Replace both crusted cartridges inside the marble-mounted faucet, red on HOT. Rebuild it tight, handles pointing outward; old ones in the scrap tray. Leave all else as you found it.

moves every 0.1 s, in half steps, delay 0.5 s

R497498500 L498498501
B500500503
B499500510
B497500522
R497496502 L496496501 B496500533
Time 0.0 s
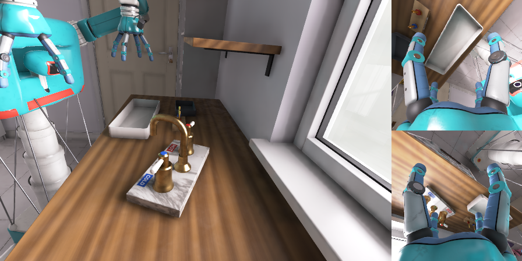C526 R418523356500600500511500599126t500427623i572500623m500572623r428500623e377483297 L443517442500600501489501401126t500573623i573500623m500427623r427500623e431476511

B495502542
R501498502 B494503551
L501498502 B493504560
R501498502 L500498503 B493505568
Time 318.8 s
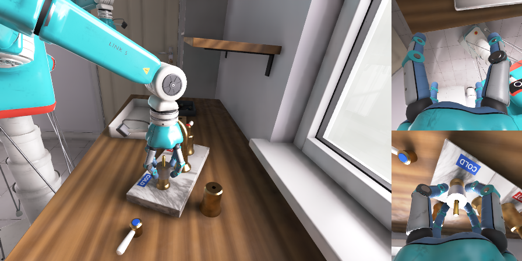C526 R488572348500600500547500588045t500471623i529500623m500529623r471500623e430485318 L395517506500600500567501425126t500573623i573500623m500427623r427500623e334476542

R500496500500390500500
R499496498500390500500e498506497
R499498498500390500500
R500498500500392500500t500504500i497500500m500496500r503500500
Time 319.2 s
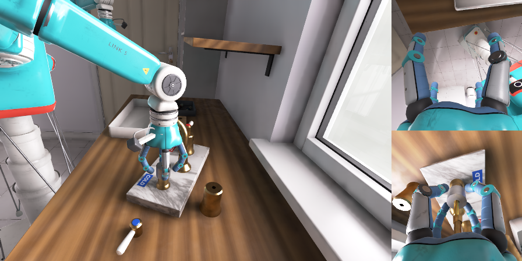C526 R488572348500600500466500594044t500472623i529500623m500529623r472500623e430485318 L394517506500600500567501425126t500573623i573500623m500427623r427500623e334476542

R499498498498400501500t500512500i489500500m500488500r511500500
R499498498499414498500t500511500i489500500r511500500
R500498500500450500500t500503499i496500499m500495498r505500499
R499498498500482500500t500511493i483500491m500480489r518500490
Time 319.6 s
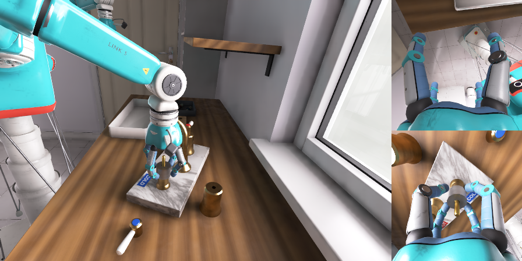C526 R488572348500600500407500537044t500472623i529500623m500529623r472500623e430485318 L394517506500600500567501425126t500573623i573500623m500427623r427500623e334476542

Rt500522486i470500480m500467478r531500479
R499498498500508500500t500526482i465500474m500462472r536500473
R499496498500542500500t500525483i466500475r535500474
R499496498500580500500t500525484i466500476r535500475
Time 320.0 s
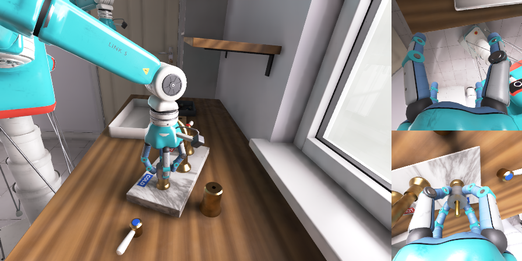C526 R488572348500600500405500470031t500479624i523500624m500524625r477500624e430485318 L394517506500600500567501425126t500573623i573500623m500427623r427500623e334476542

R499496498502600499500
R499496498502606499500e498504497
R497496500500610500500
R498496501500610500500
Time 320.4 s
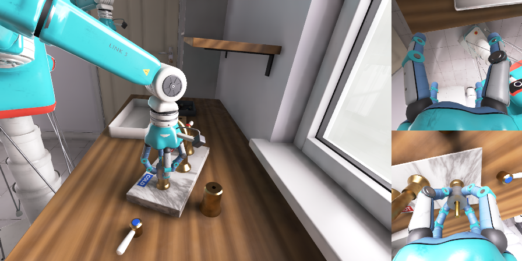C526 R488572348500600500402500480028t500480622i521500621m500522622r479500622e430485318 L395517506500600500567501425126t500573623i573500623m500427623r427500623e334476542

R498496501499610498500
R498494501500610497500
R498494501502610499500
R500494500502610499500
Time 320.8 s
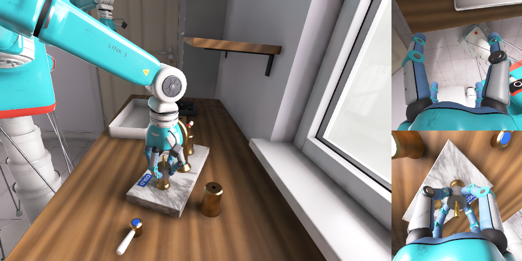C526 R488572348500600500411500546028t500480622i521500621m500522622r479500622e430485318 L394517506500600500567501425126t500573623i573500623m500427623r427500623e334476542

R501494502502610499500
R501494502502610499500e499502498
R501494502500610500500
R501494502500610500500
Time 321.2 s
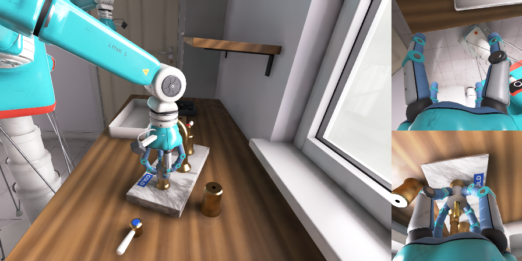C526 R488572348500600500475500597028t500480622i521500621m500522622r479500622e430485318 L395517506500600500567501425126t500573623i573500623m500427623r427500623e334476542

R501494502502610499500
R501494502500610497500
R503494500500606497500
R503494500502594499500
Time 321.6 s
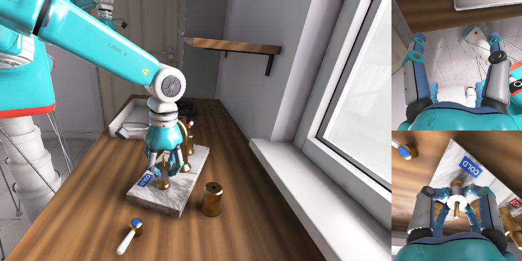C526 R488572348500600500555500583028t500480622i521500621m500522622r479500622e430485318 L394517506500600500567501425126t500573623i573500623m500427623r427500623e334476542

R503494500502558499500
hold
hold
hold
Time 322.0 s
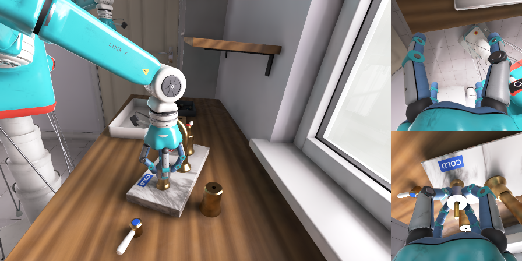C526 R488573348500600500599500515028t500480622i521500621m500522622r479500622e430484319 L394517506500600500567501425126t500573623i573500623m500427623r427500623e334476542

Rt500513494i481500491m500479490r520500490
R502494499500496500500t500500501i499500500m500499500r501500500
R502494499500488500500t500499500i501500500m500501500r499500500
R502494499499478498500t500498500i502500500m500502500r498500500e500508497
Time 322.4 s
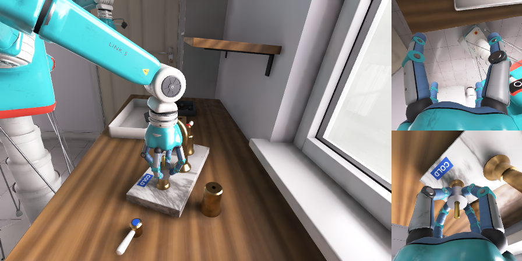C526 R488573348500600500598500480028t500480622i521500621m500522622r479500622e430484319 L394517506500600500567501425126t500573623i573500623m500427623r427500623e334476542

R502496499499452498500t500497499i503500500m500503500r497500500
R499498498500424500500m500503500
R499498498498406501500
R499498498498396501500r499500499
R497498500500392500500t500499500i501500500m500502500r498500500
R497498500500390500500t500498500i502500500m500502500
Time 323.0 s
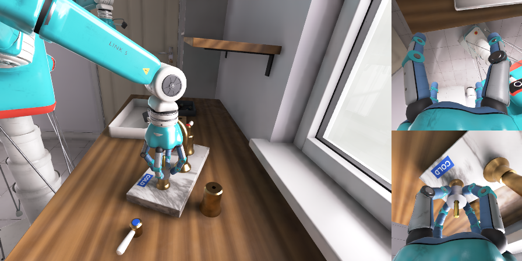C526 R488572348500600500599500489033t500477623i523500622m500523623r476500623e430485318 L394517506500600500567501425126t500573623i573500623m500427623r427500623e334476542

R499498498498390501500t500498501r498500501
R500498500498390501500t500498501i502500501
R500498500498390501500i502500501m500501500
R499498498500390500500r499500500e498504497
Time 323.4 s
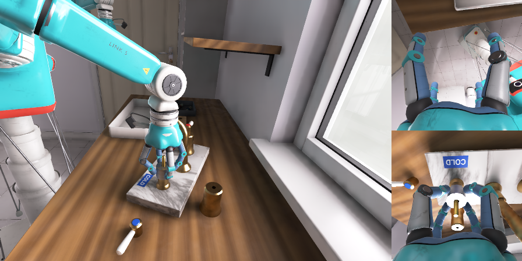C526 R488572348500600500579500562038t500475622i525500622m500526623r474500622e430485318 L394517506500600500567501425126t500573623i573500623m500427623r427500623e334476542

R499498498500390500500t500499500
R499496498500390500500
R498498501498390501500
R500498500498390501500
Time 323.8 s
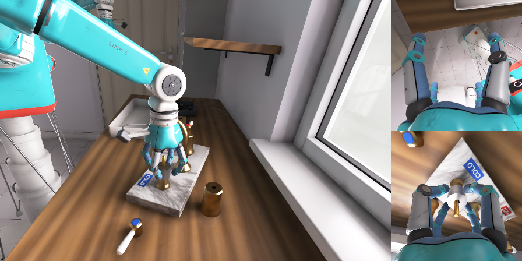C526 R488572348500600500517500599042t500472623i527500623m500528623r472500623e430485318 L394517506500600500567501425126t500573623i573500623m500427623r427500623e334476542

R499498498500390500500
R499498498500392500500t500504500i495500500m500496500r504500500e496506495
R497496500500400500500t500511500i488500500m500489500r512500500
R500496500500414500500t500510500i491500500m500491500r509500500
